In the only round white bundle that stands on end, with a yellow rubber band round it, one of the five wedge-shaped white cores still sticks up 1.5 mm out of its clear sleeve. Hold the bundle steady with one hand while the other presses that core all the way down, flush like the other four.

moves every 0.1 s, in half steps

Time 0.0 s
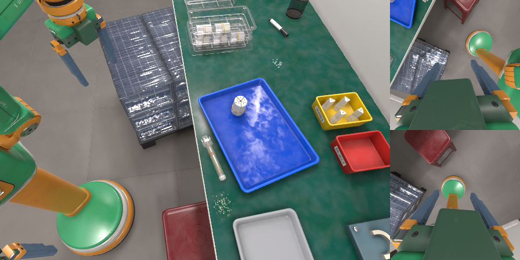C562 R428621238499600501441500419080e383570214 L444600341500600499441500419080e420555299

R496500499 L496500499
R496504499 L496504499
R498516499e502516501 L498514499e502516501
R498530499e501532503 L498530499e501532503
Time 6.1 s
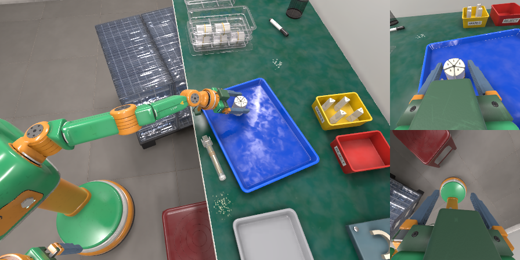C562 R428648238499600501441500419080e383598214 L549665365584548525529500404062e454629325

L494498498500500500495
L494498498
L494498498500500500495
hold
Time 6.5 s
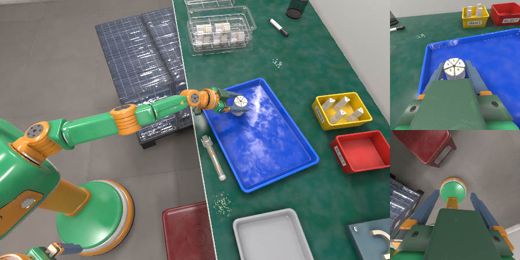C562 R428648238499600501441500419080e383598214 L549665365584548525529500404052e454629325

L494498498500500500495
hold
L494498500500500500495
hold
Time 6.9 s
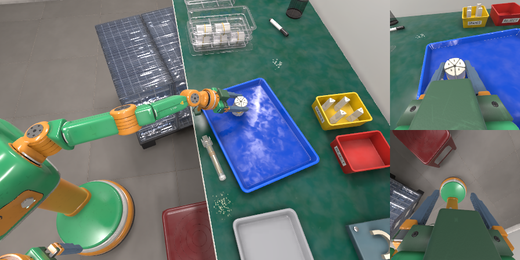C562 R428648238499600501441500419080e383598214 L549665364584548525529500404048e454628325

L496498499500500500495
hold
hold
hold
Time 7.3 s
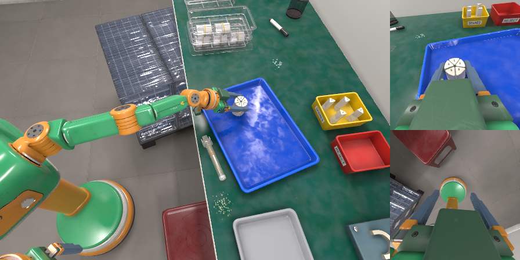C562 R428648238499600501441500419080e383598214 L549665365584548525529500404047e454629326

L494498500501500498504
hold
hold
hold
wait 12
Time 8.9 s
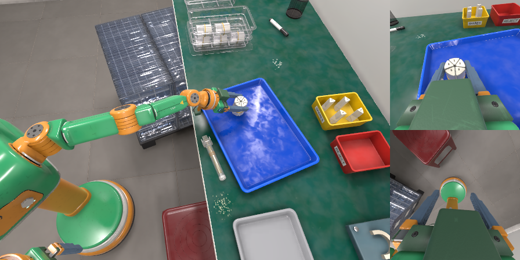C562 R428648238499600501441500419080e383598214 L549665365584547525529500404047e454629325

hold
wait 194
L495478496500504500500
L494454494502510501500
L484438484502520501500
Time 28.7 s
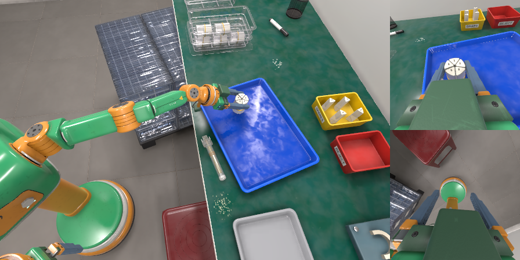C562 R428648238499600501441500419080e383598214 L549659364585548521523501403047e453626326

L474436470503528499500
L459450452503534499500
L447470438503538499500
L440486429503540499500
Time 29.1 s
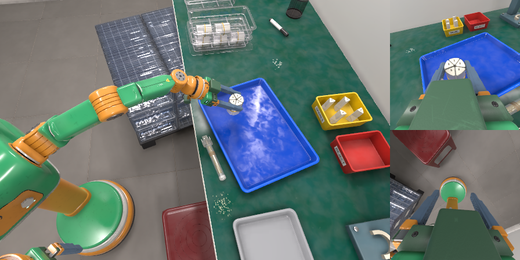C562 R428648238499600501441500419080e383598214 L540649353589546500498503400047e449609324

L437494426504538499500
L435498425503538499500
L435500425502540501500e472464503
L435500425504540501500
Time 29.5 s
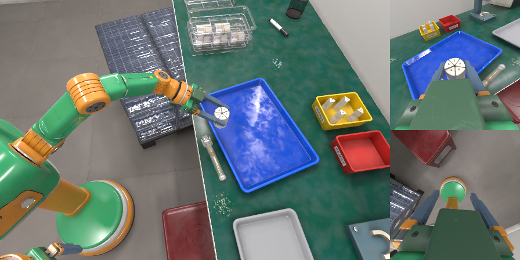C562 R428648238499600501441500419080e383598214 L527649338586545477471506404047e442598323

L436500427504540501500
L434500427502540501500
L434500427502540501500
L434498429503540499500e494490481
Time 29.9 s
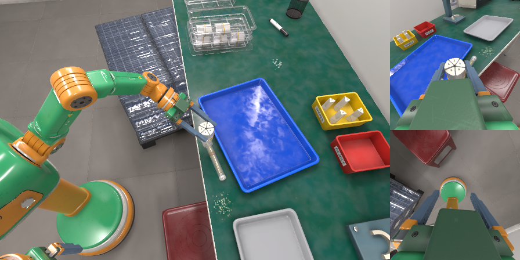C562 R428648238499600501441500419080e383598214 L513648323577545456446509416047e437592322

L432498428503540499500
L432500428504540501500
L431498430504540501500e498494474
L431500430504540501500e501496473
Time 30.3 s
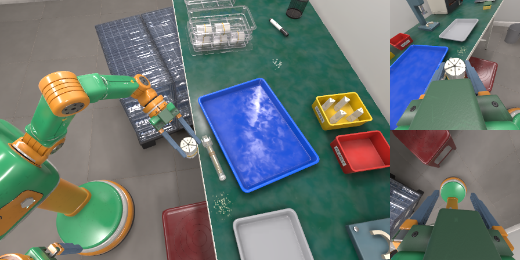C562 R428648238499600500441500419080e383598214 L499648309563546437425512434047e435589317

L431500430503540499500e496494480
L430498432503542499500e491494484
R499498502501500498486 L430498432504542499500e489492482
R506492513502498494500 L430500432504540501500
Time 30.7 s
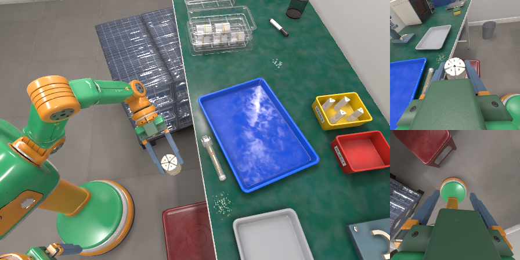C562 R428648239500600501441501419067e383598214 L485647294543548424410515459047e432587312

R516486522504496493470 L428500433504540501500
R525480532506494489500 L427500435503540499500e493498466
R529474538506494487480 L429500436503540499500e491498463
R533470541509494486500 L429500436504540501500e486496466
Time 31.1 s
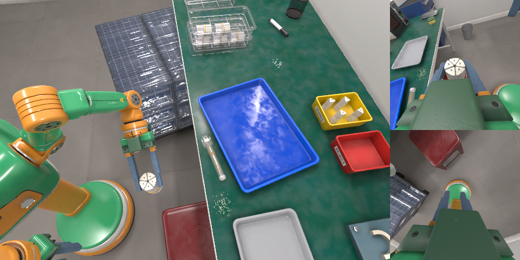C562 R434643246507600505445508417027e385597219 L470647280521549416403517485047e429586305

R534468543509492486480 L427498435504540501500
R534468543509492486500 L427500435504540499500
R534470543510492484494 L428500437503540499500e485508446
R534478541510492484500 L433500443503538499500
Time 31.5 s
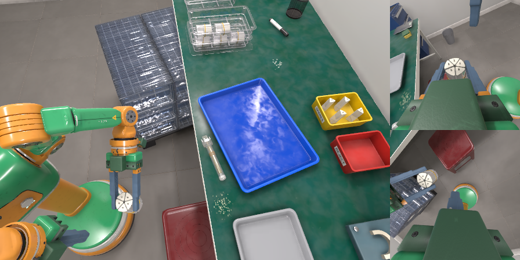C562 R442637255516598512451519415000e388597227 L456647267498552415403518514047e424585296

R532488536508492484500 L438500447504534501500
R525500525507494486500 L449500457502528501500
R516506516506494487500 L462500470502520501500
R506504508 L478500484
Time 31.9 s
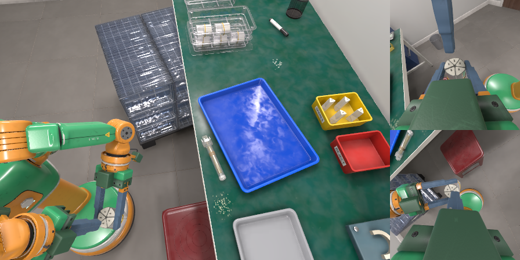C562 R447637260524595518457527414000e389598229 L447647259483554417406517531047e420586289

R499502502 L489500494500504500500
L496500499
R498500499
hold
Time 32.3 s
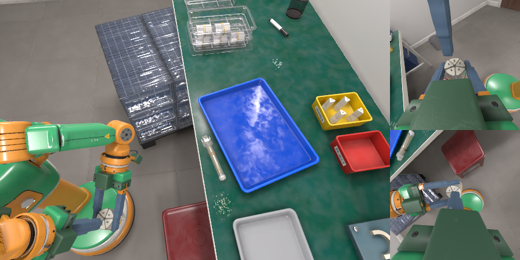C562 R447637261524595518458527414000e389598228 L446647258482553417407518532047e420586288

hold
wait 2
R496500501
R494500500 L496498501
hold
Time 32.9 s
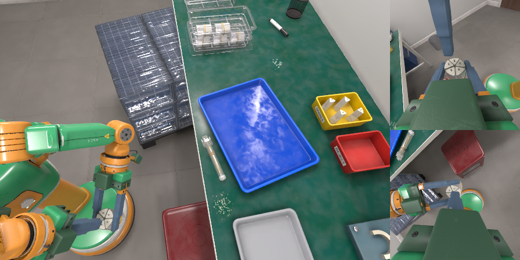C562 R447637261524595518458527414000e389598228 L446647259482553417407517532047e420586288

L496500499
hold
hold
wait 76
R504506501
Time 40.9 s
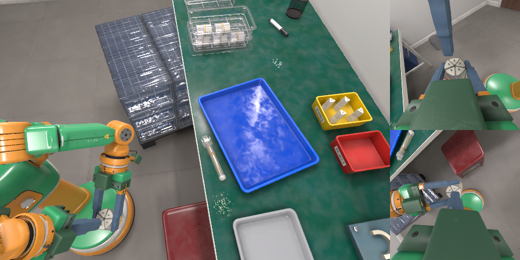C562 R447637261524595518458527414000e389598228 L446647258482553417407517532047e420586288

R511512504
R513518506
R509518505
R504514501
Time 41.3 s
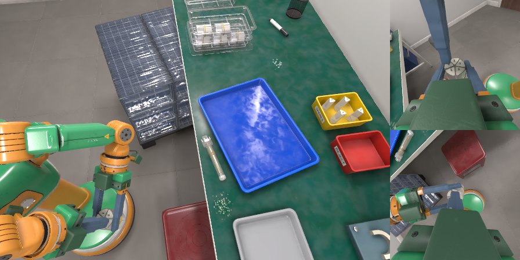C562 R450641262524595518458527414000e391600230 L446647258482553417407517532047e420586288

R500508500
R498506499
R497506501
R497508501
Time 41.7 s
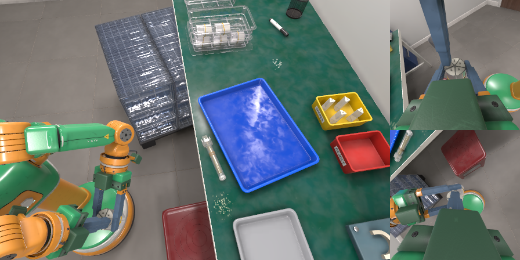C562 R450642262524595518457527414000e391601229 L446647258482554418407517532047e420586288

R500508500
hold
R498504499
R497506501
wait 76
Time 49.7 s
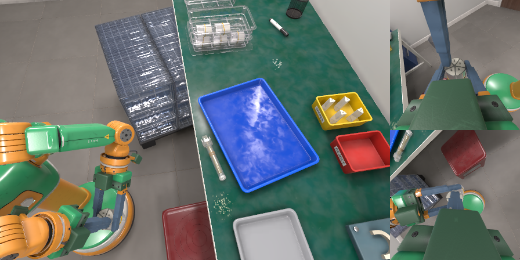C562 R450642262524595518457527414000e391601229 L446648258482554418407517532047e420586288

R493492496
R489478490 L499496502
R483460482 L511498512500492500500
R480450478502500501534 L525500525500484500500
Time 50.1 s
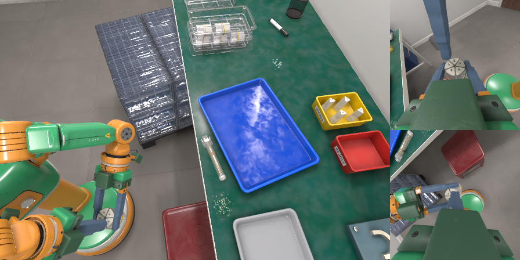C562 R449639260524595518458527414000e390599229 L446647259482553417407517531047e420586289

R478450478 L540500539497476501500
R479456480500500500540 L553500550497470501500
R484466484498500499540 L561502557497464501500
R487476487498500499536 L565502562497460501500
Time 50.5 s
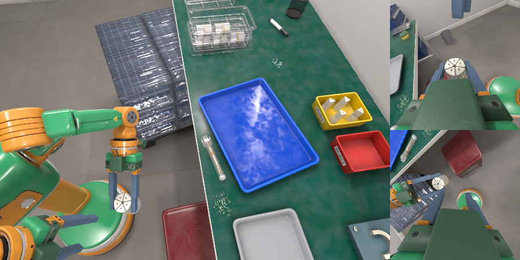C562 R445628255525595519458528414064e388596230 L458647270501551414402517509047e426586295

R490488492500500500500 L568502566497460501500
L570500566498460499500
L570502566498460499500e521504537
L568502566497458501500e517506536
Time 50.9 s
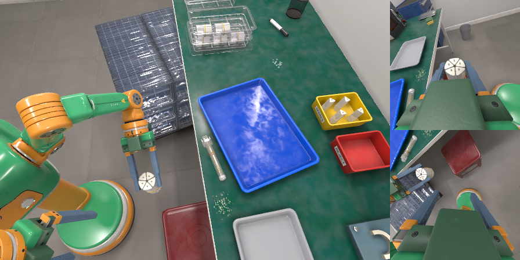C562 R445627254524595519458528414080e387596230 L473647284525549416403516481047e431587304

L568500568497458501500
L568500568497460501500
L569500570498460499500
L569500570498458499500
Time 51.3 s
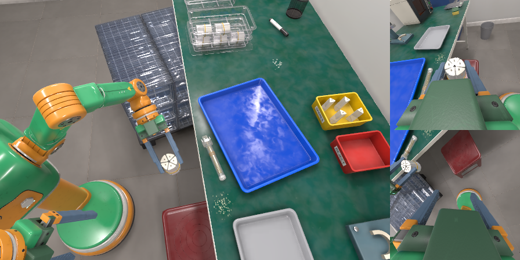C562 R445627254524595519458528414080e387596230 L488647298547547425412513454047e435590310

L569500570496458501500
L568500572496458501500
L566500573498458499500
L566500573498458499500
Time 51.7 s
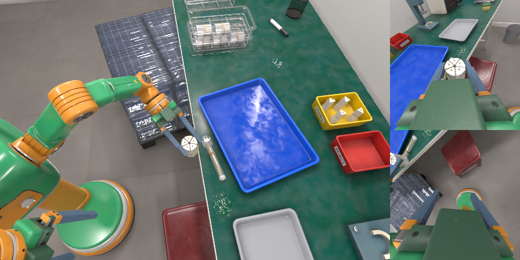C562 R445627254524595519458528414080e387596230 L503648313566546440429511430047e439593314

L566500573497458501500
L566500573497458501500
L566498573496456499500
L565498575496456499500
